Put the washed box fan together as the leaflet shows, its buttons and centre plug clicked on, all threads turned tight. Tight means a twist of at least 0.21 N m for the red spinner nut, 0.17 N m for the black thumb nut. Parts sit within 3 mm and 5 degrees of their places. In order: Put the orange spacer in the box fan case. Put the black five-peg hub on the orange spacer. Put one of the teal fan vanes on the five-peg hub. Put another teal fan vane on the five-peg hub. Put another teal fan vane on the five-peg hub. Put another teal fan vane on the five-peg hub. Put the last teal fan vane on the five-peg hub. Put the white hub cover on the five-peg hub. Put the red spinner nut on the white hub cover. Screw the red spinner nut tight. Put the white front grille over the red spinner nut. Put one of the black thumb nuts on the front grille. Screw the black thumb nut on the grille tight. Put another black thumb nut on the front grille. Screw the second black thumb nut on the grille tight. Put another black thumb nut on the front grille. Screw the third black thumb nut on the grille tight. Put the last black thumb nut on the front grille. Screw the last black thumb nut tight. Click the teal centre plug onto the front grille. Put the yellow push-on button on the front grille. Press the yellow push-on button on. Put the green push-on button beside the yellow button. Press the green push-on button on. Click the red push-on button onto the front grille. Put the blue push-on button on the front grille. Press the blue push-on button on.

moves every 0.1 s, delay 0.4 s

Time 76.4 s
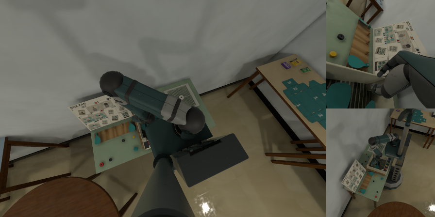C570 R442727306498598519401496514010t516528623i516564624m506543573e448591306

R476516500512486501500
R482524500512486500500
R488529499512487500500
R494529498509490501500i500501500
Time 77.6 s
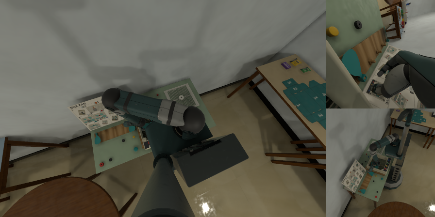C570 R419742308481584550407500465013t515527624i515567625m506543574e443608298

R495525502
R497524501
R499519500
R500514499
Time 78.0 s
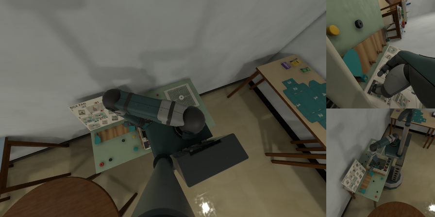C570 R419745308481584550407500464013t515527624i515567625m506543574e443610298

R500507499
hold
R500500500
Rt500504500i500496500
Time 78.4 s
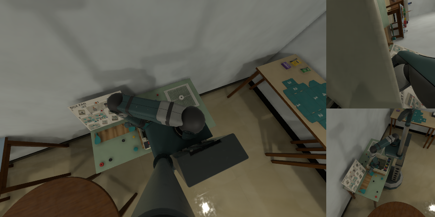C570 R417754309481584550406500465013t515527624i515567625m506543574e443619298

hold
Rt500504500
Rt500504500i500496500
Ri500496500
Rt499503500i500496500
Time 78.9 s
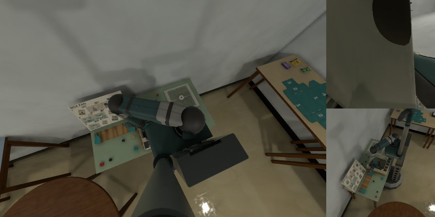C570 R417756308481584550407500465011t516528624i516566625m506543574e443621298

Rt500504500i500501500
Rt500501499i500498499
Rt501505498i501494498m500500498
Rt500506498i501491498m500500497
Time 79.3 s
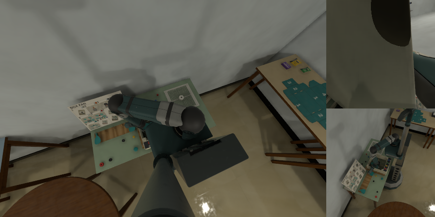C570 R417756308481584550407500464005t516533624i515562626m506543574e443621298

R500499500m500500497
R500497500i501493498m500500497
R500495500m500500497
R500493500t501507498m500500497
R501491500m500500497
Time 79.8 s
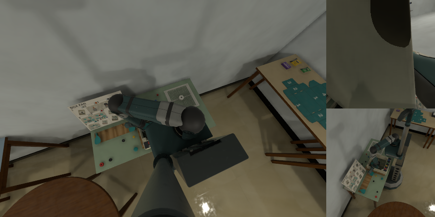C570 R417756308481584550407500465003t516534624i516561625m507543573e444621298

R500490500
R500490501m500500497
R500491500
R500493500m500500497
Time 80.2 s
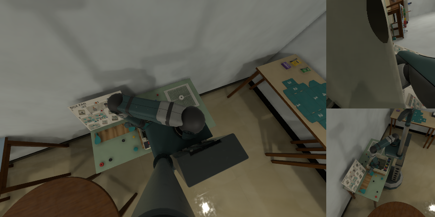C570 R417754308481584550407500464003t515533624i516560625m507544569e443619298

hold
hold
Rm500501498
hold
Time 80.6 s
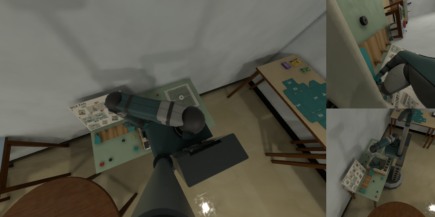C570 R417750308481584550407500464003t516533624i516560625m507544566e443615298

R501493502500501500500t501511497i502490497m500501500
R503482504499502500500t501514495i502487495
R505469508499503499500
R507458511499504499500t501514495i502486495
R509452515498506499500m500500499
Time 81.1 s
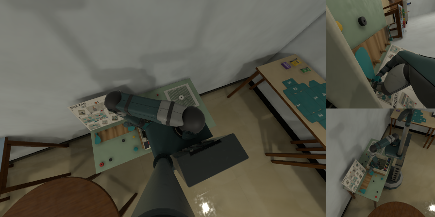C570 R417749308481584550407500464004t516533624i516560625m507545563e443615298

R512452520497508499500
R516458527497510499500
R521466534497513499500
R526477539497515499500
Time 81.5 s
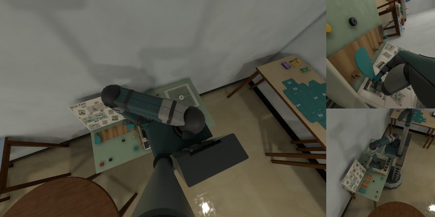C570 R419737311484585550405500468003t516534624i516560625m507545563e444602300

R530487542497515499500
R535498533498514499500
R541507515499510499500
R543513494500505499500
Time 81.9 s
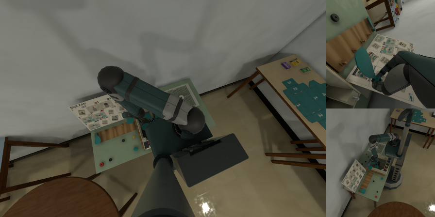C570 R426719322492587548402500483003t516535624i516560625m507545563e452583308

R540516476500500500500
R537517467500497500500
R535518464500496500500
R535518463500495500500
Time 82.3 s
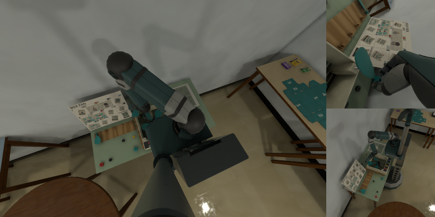C570 R440717333502589545400501502003t516535624i516560625m507545562e458581319

R535518463500494500500
R534518463500493500500
R533518464500493500500
R528517470500493500500
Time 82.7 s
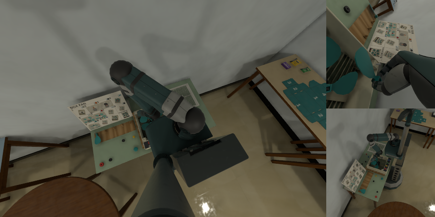C570 R457724321501589545400502500003t516535624i516560625m507545562e454594320

R518518481500495500500
R509515490
hold
hold
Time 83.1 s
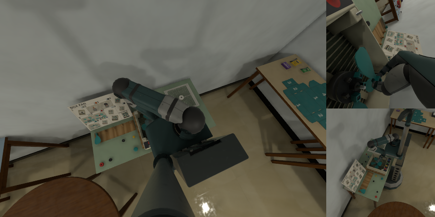C570 R471732306497589546400501490003t516535624i516560625m507545562e449616314

hold
hold
R501504500501498499500
R502508500502497499500
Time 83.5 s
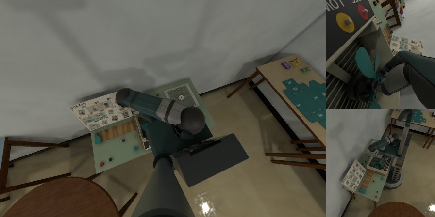C570 R476737300495589545401501486003t516535624i516560625m507545562e448627310

R501508500502498499500
R501506500
R500505500
R500505500
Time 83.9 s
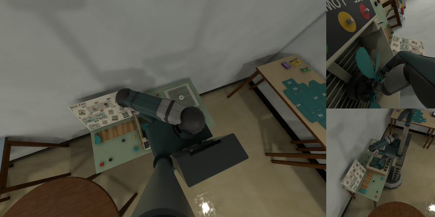C570 R476738300495589546401502484003t516535624i516560625m507545562e448627309

R500505500
R500505500
hold
hold
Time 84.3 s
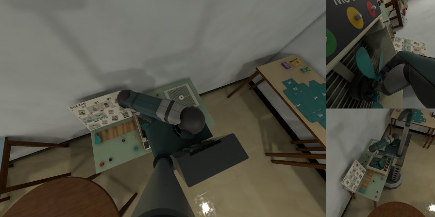C570 R477741300495588547402503483003t516535624i516560625m507545562e449630309

hold
R500503500
R500505500
R500506500
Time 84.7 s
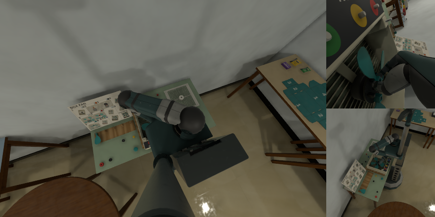C570 R477743301495588547402503483003t516535624i516560625m507545562e449631309

R500505500t501510497i502489497
R500504500t500503499i500496499
Rt500499500i500501500
Rt500497500i500503500
Rt500496500i500504500
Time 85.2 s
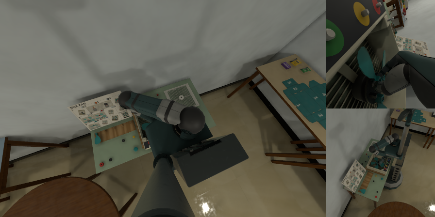C570 R477744301495588547402503483003t516535624i516560625m507545562e449633309

hold
Rt500497500i500502500m500500502
Rt500497500i500502500m500499506
Ri500502500
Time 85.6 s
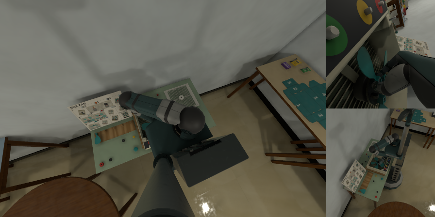C570 R476745301495588547402503483006t516533624i516562625m507545562e450633309

Rt500498501
R500498500m500498504
R500490500m499498504
R500483500499501501500t500494500i500506500
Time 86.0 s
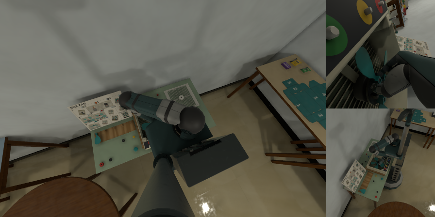C570 R477745301495588547402503483011t515529624i516565625m507544565e450633309

R499485502497506504500t500491500i500509500m500500502
R499492504494512506500
R499496506492515508500t500495500m500502502
R498497506492515509500
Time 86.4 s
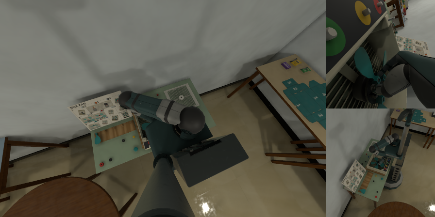C570 R477744301495588547402503483013t515527625i516567625m507542571e449632309

R499497505492515509500
R499498505491515509500
R500498505491515510500
R501498506492515510500
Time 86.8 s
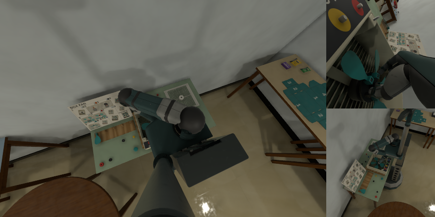C570 R476740302494591541400495497025t515518625i515575625m507542573e450630312

R501498505492514510500
R501499505492514510500
R501499505491514510500
R502500505492514510500
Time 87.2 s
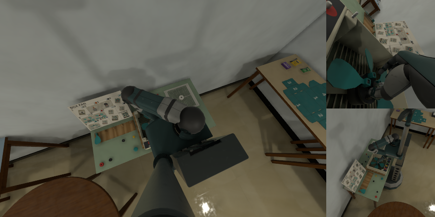C570 R475739303489595530404482521027t515518625i515576625m506544574e453632316

R502503504494510508500
R501507502496506505500
R500509501
R500510500
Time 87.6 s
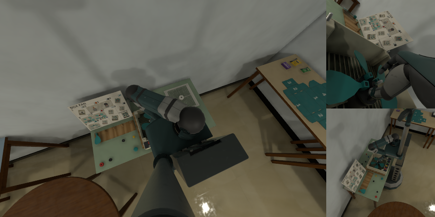C570 R475738305481596521414473543027t515518625i516576625m506544574e456635321

R498507499
R496503499500498501500
R496500498
R495499497500497500500
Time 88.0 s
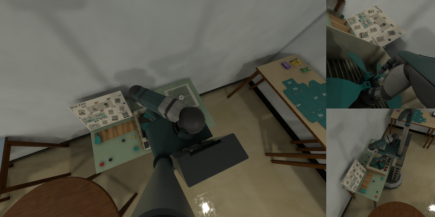C570 R475740306475595517421470554027t515518625i516576625m506544574e459639322

R494499497500497500500
R494500497500497500500
R493500497500497500500
R492500498500497500500
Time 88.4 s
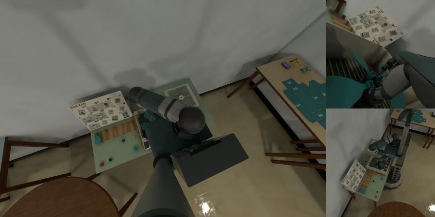C570 R474742305474595517421469552027t515518625i516576625m506544574e458640321

R491500499500497500500
R490500500
R490500501500498500500
R490500502
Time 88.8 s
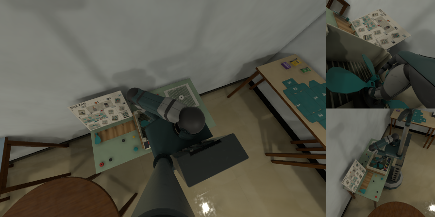C570 R472742304474595516418469549027t515517625i516576625m506544574e456639318

R491500504
R492500505
R494500505
R495499505500501500500
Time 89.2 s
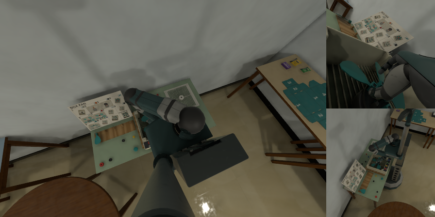C570 R467742304473595515417469546027t515517625i516576625m506544574e454636316

R496500505
R497500505500501500500
R497500505500501500500
R498500505500501500500
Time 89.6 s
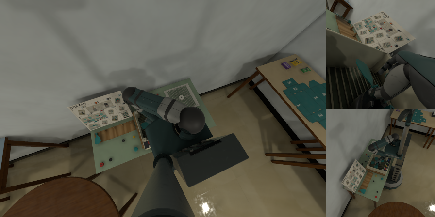C570 R464742306473595515417469546027t515517625i516576625m506544574e453634316

R498500505500501500500
R499499504500501500500
R499499503500501500500
R500500503
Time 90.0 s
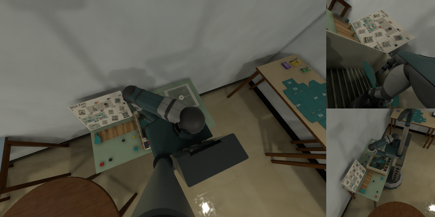C570 R462742308473595515417469547027t515517625i516576625m506544574e453632317

hold
hold
R500500500
hold
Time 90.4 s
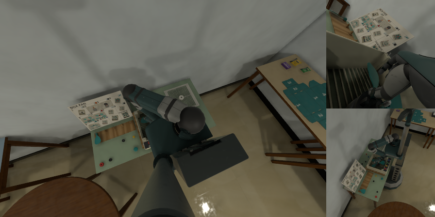C570 R462742310474595516418469548027t515517625i516576625m506544574e454631319

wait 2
R500498500
R498490498
R494481497500498500500t500507500i500495500
R481478494501493499500
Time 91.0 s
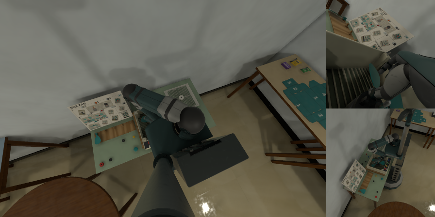C570 R462742310474595516418469549027t515517625i516576625m506544574e454631319

R468479492501490498500t500506500
R458480490502488497500t500504500i500496500
R453479488502486496500t500501500i500499500
R451479487503486496500t500506499i500494499m500500499
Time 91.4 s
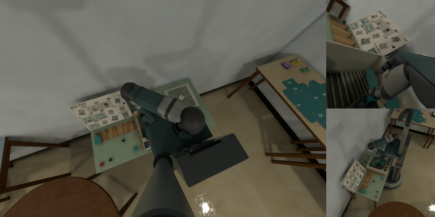C570 R460737309474595515417470546023t515520625i516574625m506544574e453627318

R451479487503487496500t500502500i500498500m500500501
R450478487503488496500t500508498i500493498m500500499
R451478487503489496500t500501500i500499500m500500501
R451479487504489495500t500498500i500501500
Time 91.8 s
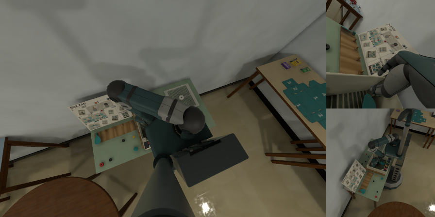C570 R442728305476596514408473529017t515525625i516570625m506544574e447608308

R451479487504489495500
R451479487504489495500i499501501
R451479487504490495500
R451479487505490496500
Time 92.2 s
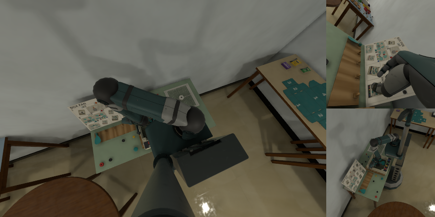C570 R421719300479597515403478512009t515530624i516565624m506543574e446589297

R451479487505490496500
R451479487504491496500
R451478487504491496500
R452479487504491496500
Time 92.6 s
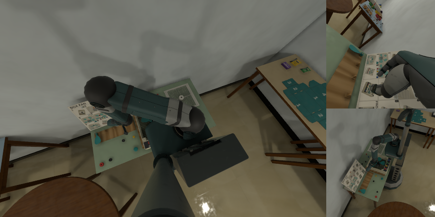C570 R400711295484597518401485495014t515527624i515568626m506544574e449577289

R452479487504492497500
R452479487503493497500
R451479487503493497500
R452480487503493497500
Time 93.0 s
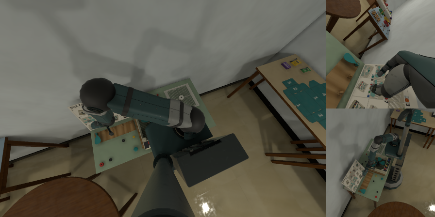C570 R380702289487596523402492480014t515526624i515567626m506544574e450572284

R455482488503494498500
R464487490502496499500
R474491493501497500500
R486495496
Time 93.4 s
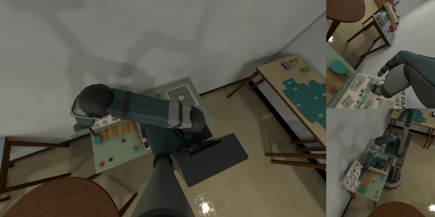C570 R359693284490596527405498470014t515526624i515567626m506544574e449574280

hold
hold
hold
R500501500
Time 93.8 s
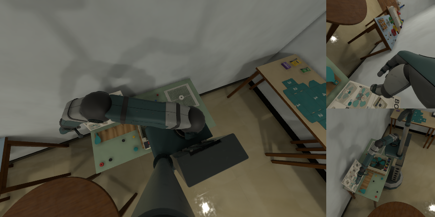C570 R345688281490595529407501464014t515526624i515567626m506544574e446581278

R500504500e500505500
R500510500e501510500
R501515500e501515500
R500519500e500519500
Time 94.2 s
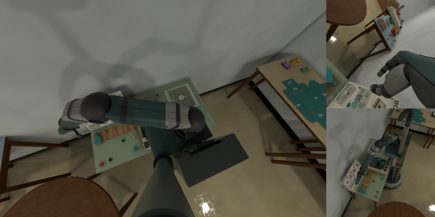C570 R345688280490595529407500464014t515526624i515567626m506544574e446582278

R500524500e499523500
R500525500e499524500
R501525500e500523500
R501522500e500522500
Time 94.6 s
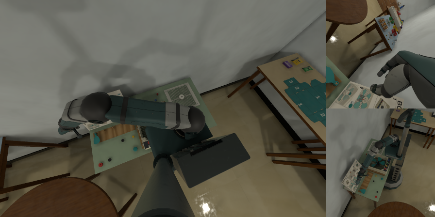C570 R345688280489595529407500464014t515526624i515567626m506544574e446581278

R501521500e500521500
R500521500e500521500
R500520500e500520500
R500519500e500519500
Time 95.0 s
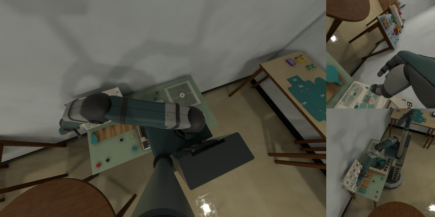C570 R345689280489595529407500464014t515526624i515567626m506544574e445582278

R500518500e500518500
R501517500e500517500
R500517501e501517500
R500518501e501518500
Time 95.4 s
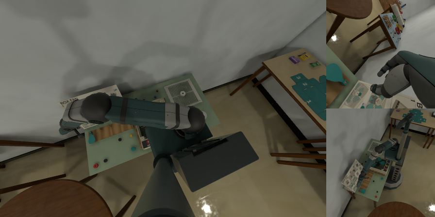C570 R345689280489595529407500464014t515526624i515567626m506544574e445582278

R500520500e500520500
R501519500e500519500
R501519500e500519500
R500518500e500519500
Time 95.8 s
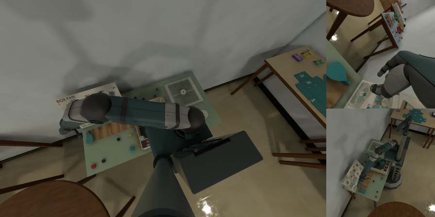C570 R345689280489595529407500464014t515526624i515567626m506544574e445582278

R500519500e500519500
R500518500e500519500
R500518500e501519500
R500520500e500520500
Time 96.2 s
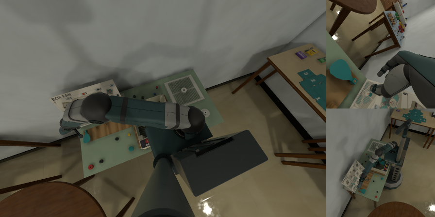C570 R345689280489595529407500464014t515526624i515567626m506544574e445582278

R500519500e500519500
R500515500e501516500
R501510500e502512500
hold
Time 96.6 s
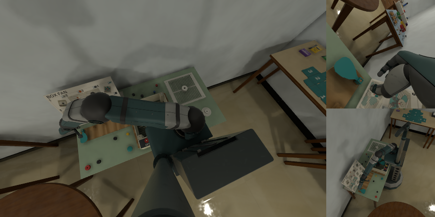C570 R345689280489595529407500464014t515526624i515567626m506544574e445582278

hold
hold
hold
hold
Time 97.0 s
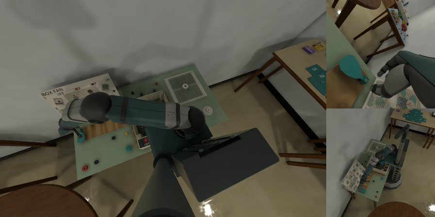C570 R345688280490595529407500464014t515526624i515567626m506544574e446582278

R496511500
R493521500
R494527500
R497526500500500501500
R500520500
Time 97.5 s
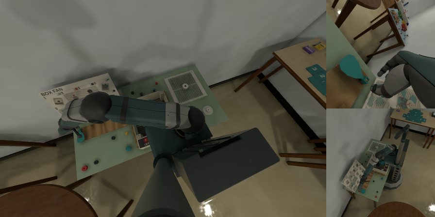C570 R345687280489595529407500464014t515526624i515567626m506544574e446582278

R500514500
R500507500
hold
hold
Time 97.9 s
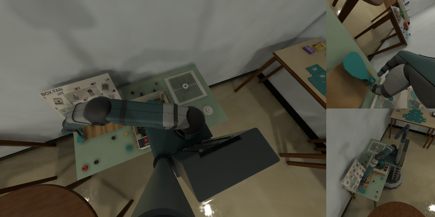C570 R343697280489595528407500464014t515526624i515567626m506544574e443591278

Rt500504500i500494500
hold
Rt500504500i501493499
Rt500504500i501493499
